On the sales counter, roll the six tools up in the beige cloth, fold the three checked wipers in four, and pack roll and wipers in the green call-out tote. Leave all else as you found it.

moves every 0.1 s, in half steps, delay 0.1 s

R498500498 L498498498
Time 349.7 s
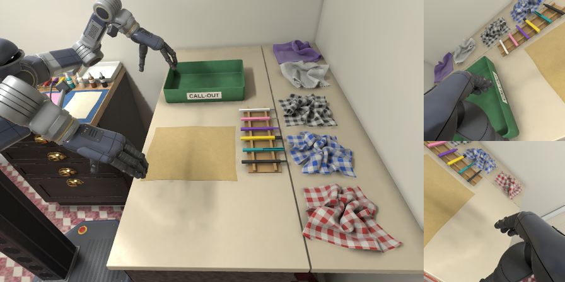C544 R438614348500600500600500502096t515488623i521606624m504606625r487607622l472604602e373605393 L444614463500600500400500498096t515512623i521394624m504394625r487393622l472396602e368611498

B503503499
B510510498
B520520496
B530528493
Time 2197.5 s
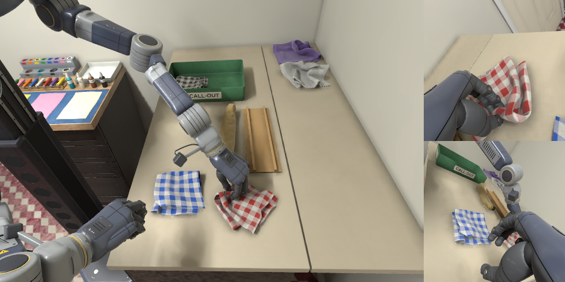C544 R446631319513593533555465576038t515520624i524573626m507573625r490540566l479539560e370623318 L504657356503600496419504558001t513464625i523447625m506448625r490457556l478458551e443589440

L496502504
L496500504
L498496504
L496492504
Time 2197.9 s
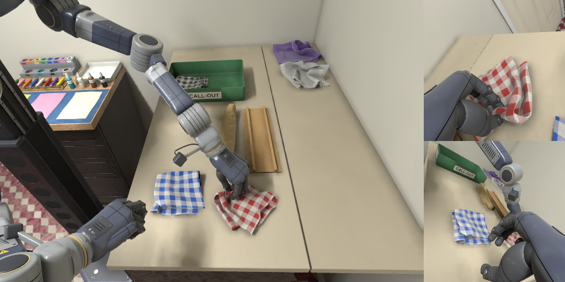C544 R446631319513593533555465576038t515520624i524573626m507573625r490540566l479539560e370623318 L504657356503600496419504558001t513463625i523447625m506448625r490457556l478458551e443589441

L496490502
L498490502
L496488502
L496488502
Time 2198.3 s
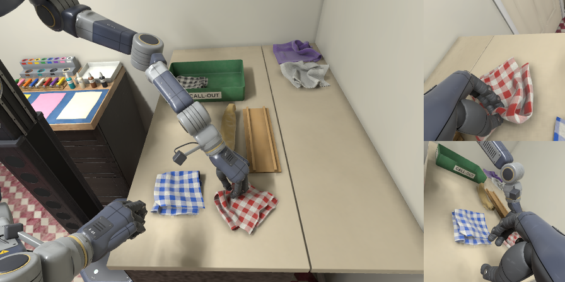C544 R446631319513593533555465576038t515520624i524573626m507573625r490540566l479539560e370623318 L504655356503600496419504558001t513463625i523447625m506448625r490457556l478458551e444589441

L498488502
L498488502
L498486502
L498484504
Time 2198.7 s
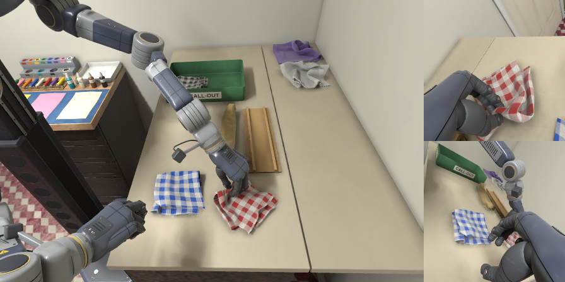C544 R446631319513593533555465576038t515520624i524573626m507573625r490540566l479539560e370623318 L504653356503600496419504558000t513463625i523447625m506448625r490457556l478458551e444588442

L498484504
L498484504
L496482502
L496482502
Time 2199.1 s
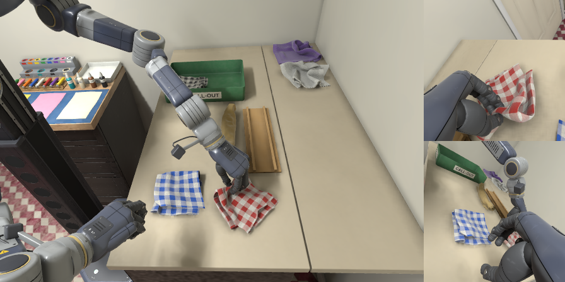C544 R446631319513593533555465576038t515520624i524573626m507573625r490540566l479539560e370623318 L504650356503600496419504558000t513463625i523447625m506448625r490457556l478458551e445587443

L498482502
L498484502
L498484502
L498486502
